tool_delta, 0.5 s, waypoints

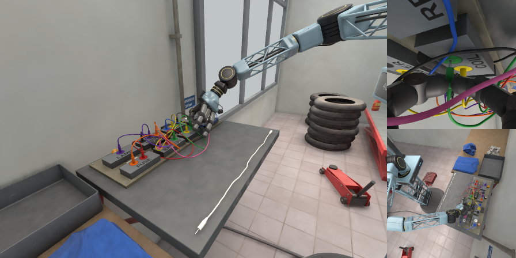R -24 314 808, -66 69 -29, 41 1 -91, 2, tips 0 -16 159, 30 96 176, 0 9 161, -30 95 177. Base. Camera 378, -2 39 92, 100 5 0

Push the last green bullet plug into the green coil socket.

R504501498500501500498t500514492i500498500m500480487 B500500500
